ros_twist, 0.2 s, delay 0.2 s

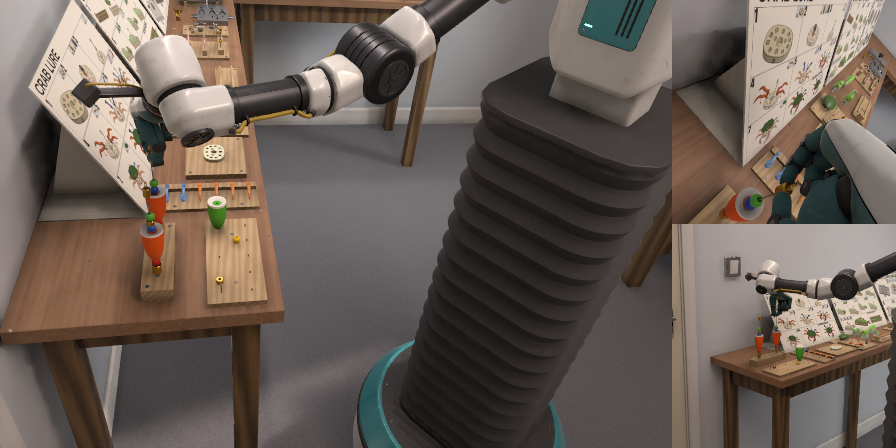R 563 -454 182, 0 0 -100, -32 -95 0, 0, tips 18 35 106, 19 56 108, 6 44 68, -9 40 60, -21 40 54. Base. Camera 949 247 691, -61 -49 -62, -69 72 10

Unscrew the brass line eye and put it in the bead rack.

twist: {linear: {x: -0.002, y: -0.006, z: 0.004}, angular: {x: 0.00, y: 0.01, z: 0.87}}
gripper: {position: 0.000}
thumb: {thumb_x: 0.000, thumb_y: 0.000, thumb_z: 0.000}
index: {index_x: 0.000, index_y: 0.000, index_z: 0.000}
middle: {middle_x: 0.000, middle_y: 0.000, middle_z: -0.009}
ring: {ring_x: -0.005, ring_y: 0.005, ring_z: -0.003}
little: {little_x: -0.002, little_y: 0.005, little_z: -0.006}
cmd_vel: {linear: {x: 0.000, y: 0.000}, angular: {z: 0.00}}
